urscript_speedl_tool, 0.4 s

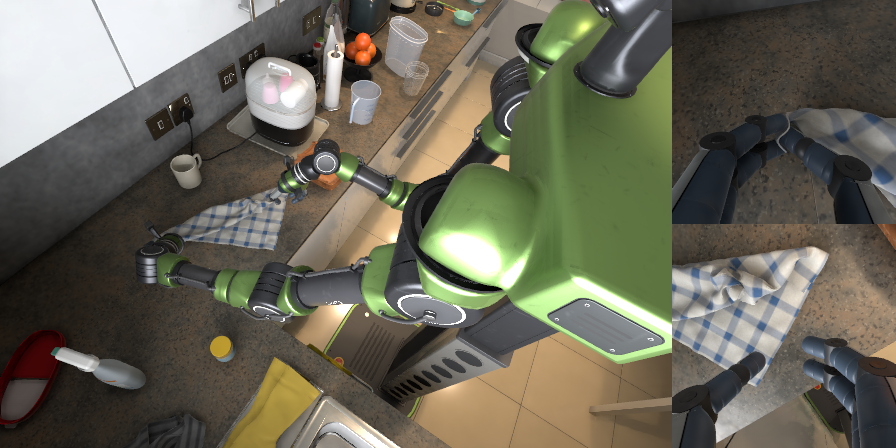R -83 861 634, -24 96 16, 88 14 45, 32, tips 0 -25 146, 12 24 147, -12 24 147. L -468 942 494, -61 69 38, 65 15 75, 0, tips 0 4 145, 12 -6 147, -12 -3 146. Base. Camera 1903, 7 84 54, 100 -9 0

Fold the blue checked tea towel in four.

speedl(in_tool([-0.093, -0.080, 0.070, -0.21, -0.31, 0.22]), a=5) # right
rq_move(190) # right
set_thumb([0.000, 0.000, 0.000]) # right
set_index([0.000, 0.000, 0.000]) # right
set_middle([0.000, 0.000, 0.000]) # right
speedl(in_tool([0.000, 0.000, 0.001, -0.01, 0.01, -0.01]), a=5) # left
rq_move(255) # left
set_thumb([0.000, 0.000, 0.000]) # left
set_index([0.000, 0.000, 0.000]) # left
set_middle([0.000, 0.000, 0.000]) # left
set_base([0.000, 0.000, 0.000])
